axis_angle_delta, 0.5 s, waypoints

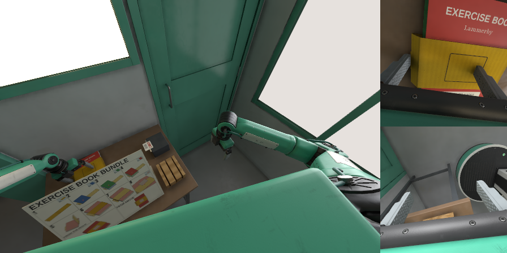R 429 -254 179, 0 0 -100, -98 -17 0, 110. L 550 522 25, 7 -14 -99, 41 -90 15, 110. Base. Head -15 50. Camera 127 -20 790, 62 -16 -77, -25 -97 0

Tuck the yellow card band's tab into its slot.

right position: 0.0 0.0 0.0; rotation: -0.67 0.74 -0.01 0.1
left position: 0.0 -0.1 -0.8; rotation: 0.70 0.71 0.05 0.2; gripper: 10.5
base: 0.0 0.0 0.0
